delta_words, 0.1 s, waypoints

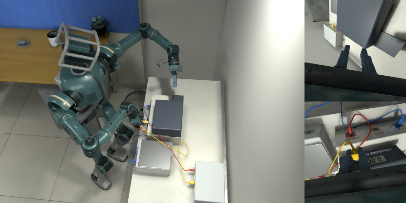R -120 1516 1024, 36 92 16, -4 -16 99, 16. L 81 1391 1203, 4 73 -69, 10 68 73, 28. Base. Camera 1680, -3 79 61, 100 4 0

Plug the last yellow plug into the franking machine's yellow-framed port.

R right 0 tipaway 0 close 16 L right 0 tipaway 0 B501499499
